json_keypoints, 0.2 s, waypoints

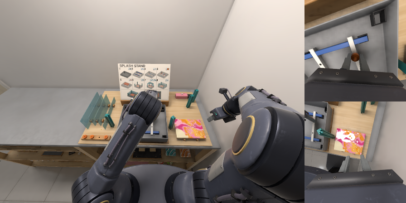R 361 -332 260, 25 6 -97, 26 -97 0, 32. L 525 0 55, 0 0 -100, -39 -92 0, 24. Base. Head 0 47. Camera 52 -1 730, 68 0 -73, 0 -100 0
{"right": {"points": [330.5, -339.9, 375.9, 353.9, -307.1, 259.9, 367.3, -357.2, 260.1]}, "left": {"points": [524.7, 0.4, 175.3, 516.2, -20.5, 55.3, 533.5, 20.3, 55.2]}, "base": [0.0, 0.0, 0.000], "head": [-0.001, 0.820]}

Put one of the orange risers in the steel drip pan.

{"left": {"points": [522.7, 1.5, 174.5, 518.9, -8.1, 54.6, 526.6, 10.3, 54.5]}, "base": [-0.1, 0.0, 0.000]}
